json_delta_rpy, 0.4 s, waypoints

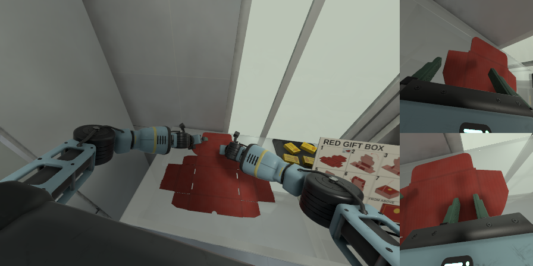R 672 -10 18, 71 10 -70, 14 -99 0, 32. L 674 178 39, 73 -16 -66, 11 -93 35, 110. Base. Head 14 40. Camera 115 20 595, 74 19 -65, 24 -97 0

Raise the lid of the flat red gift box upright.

{"right": {"position": {"x": -2.9, "y": -3.1, "z": -20.7}, "rotation": {"roll": -0.6, "pitch": 2.4, "yaw": 0.1}}, "left": {"position": {"x": 3.9, "y": -13.6, "z": 1.1}, "rotation": {"roll": -1.3, "pitch": -0.1, "yaw": -0.1}}, "base": {"forward": 0.0, "left": 0.1, "turn_left": 0.0}, "head": {"pan": 0.1, "tilt": 0.0}}
